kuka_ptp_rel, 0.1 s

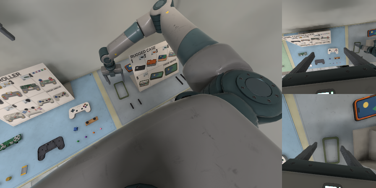R joints 88 22 -117 98 -97 63 -82, 580 -91 65, 1 0 -100, -35 -94 0, 102. L joints 101 34 -72 72 91 -115 40, 696 284 468, 0 0 -100, 0 -100 0, 128. Torso joints 796. Base. Head -32 63. Camera 111 -32 699, 38 -24 -89, -52 -85 0

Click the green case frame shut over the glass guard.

R: PTP_REL {A1 -0.35, A2 0.56, A3 -0.51, A4 1.93, A5 -1.75, A6 -0.60, A7 -0.65}
